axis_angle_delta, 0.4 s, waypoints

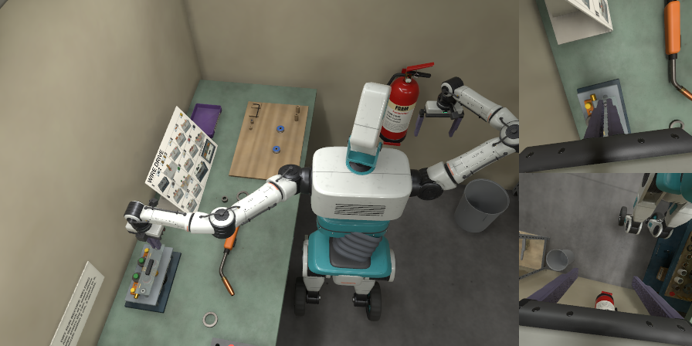R 381 -337 219, 0 0 -100, 0 100 0, 128. L -150 757 139, 0 0 -100, -18 -98 0, 8. Base. Camera -809 187 1600, 57 11 -82, 9 -99 -7

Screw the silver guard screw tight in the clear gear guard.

right position: 0.0 0.1 0.0
left position: 0.0 0.1 0.0; rotation: 0.00 0.00 -1.00 54.3; gripper: 0.1
base: 0.0 0.0 0.0
